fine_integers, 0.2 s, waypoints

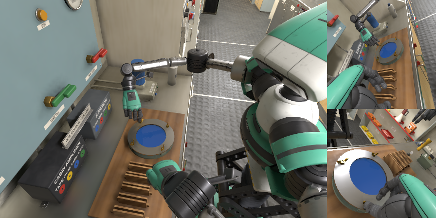R 552 -121 80, -1 2 -100, -41 91 2, 5, tips 39 32 123, 20 61 126, 6 43 74, -10 40 66, -21 39 59. L 365 255 219, 0 0 -100, -46 89 0, 25, tips 15 -27 124, 23 -67 126, 6 -68 125, -10 -40 66, -22 -39 59. Base. Camera 366 493 722, 8 -73 -68, -99 -14 4
55213,-12144,7983,6542,-30640,-294,525,3922,3210,12311,2041,6147,12588,600,4322,7394,-959,4041,6567,-2102,3934,5939,36490,25485,21923,7494,-30476,-14,2537,1510,-2688,12390,2318,-6678,12554,619,-6771,12547,-1000,-3995,6575,-2156,-3897,5930,0,0,0

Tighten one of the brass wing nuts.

55204,-12289,8005,6694,-30603,-114,510,3966,3186,12320,1941,6246,12711,570,4351,7382,-965,4044,6557,-2075,3934,5940,36343,25416,22007,7495,-30482,-10,2528,1519,-2681,12390,2358,-6700,12529,618,-6783,12533,-1010,-4079,6513,-2134,-3896,5941,20,-11,-8
